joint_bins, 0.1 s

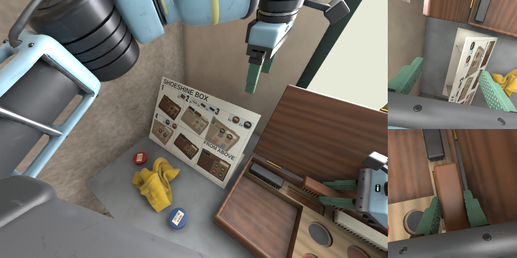R joints 96 79 -76 128 -93 59 -24, 435 -281 108, 28 39 -88, 93 -35 13, 36. L joints 138 1 -84 59 -79 99 -50, 564 -33 341, 12 -7 -99, -93 35 -13, 88. Torso joints 404. Base. Head 17 46. Camera 192 23 510, 66 20 -72, 29 -96 0

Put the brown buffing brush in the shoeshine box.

127 126 127 129 125 127 131 59 128 128 128 128 128 128 128 204 128 128 128 128 128 128
